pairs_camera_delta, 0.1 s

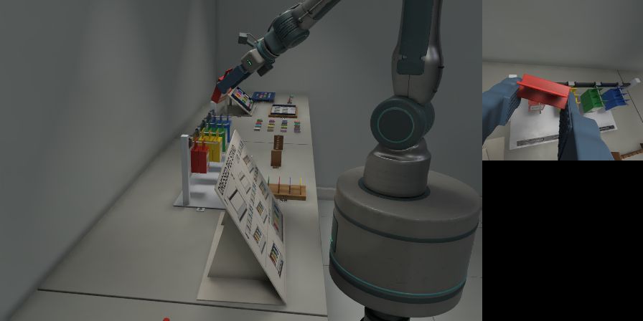R -29 -229 1303, -64 46 62, 48 -39 79, 49. Base. Camera 611, 1 -94 -34

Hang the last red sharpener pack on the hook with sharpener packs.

position x=+3 y=-8 z=+6 rotation rx=+0.7 ry=-0.8 rz=-0.7 grip=-10 | base forward=+0 left=+0 turn_left=+0.0
